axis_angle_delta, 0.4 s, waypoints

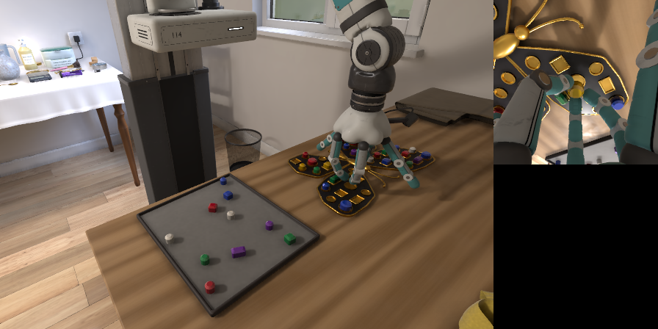R 635 105 39, 0 0 -100, 11 -99 0, 19, tips 0 -18 147, 110 -36 132, 11 14 146, -10 13 147, -110 -36 132. Camera 931 -385 385, -70 50 -52, 59 81 -2

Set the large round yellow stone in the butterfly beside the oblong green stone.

position: 0.1 -0.2 0.0; gripper: 1.5; thumb: 0.0 0.2 0.0; index: 0.1 0.0 -0.1; middle: -0.1 -0.1 0.0; ring: 0.1 -0.2 -0.1; little: 0.0 0.0 0.0
